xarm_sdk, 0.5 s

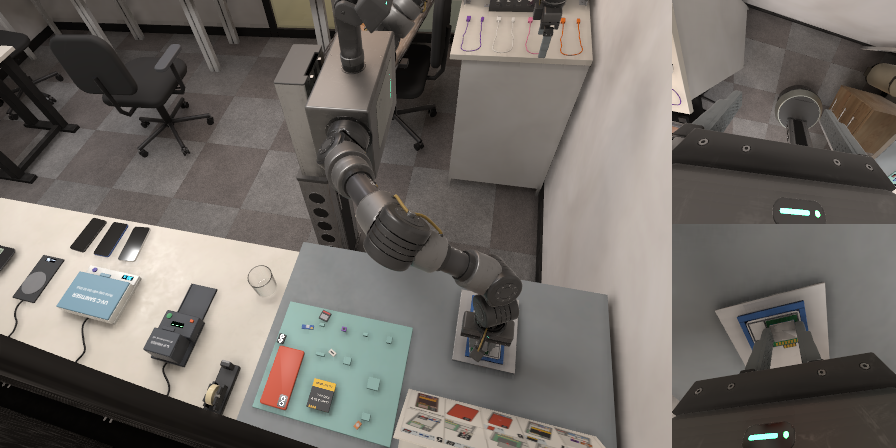R 478 -579 40, 0 -4 -100, -100 3 0, 32. L 560 303 302, 0 0 -100, 0 -100 0, 110. Base. Camera 364 -984 1128, -26 52 -81, 96 25 -14
right.set_servo_cartesian([478.2, -579.1, 39.7, 179.8, -2.4, -91.9])
right.set_gripper_position(248)
left.set_servo_cartesian([560.0, 303.2, 301.7, 180.0, -0.1, 0.0])
left.set_gripper_position(850)
base.move(0.0, 0.0, 0.0)

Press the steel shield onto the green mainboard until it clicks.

right.set_servo_cartesian([477.6, -578.9, 40.2, 180.0, -1.2, -91.4])
right.set_gripper_position(364)
left.set_servo_cartesian([560.0, 303.2, 301.5, 180.0, -0.1, 0.0])
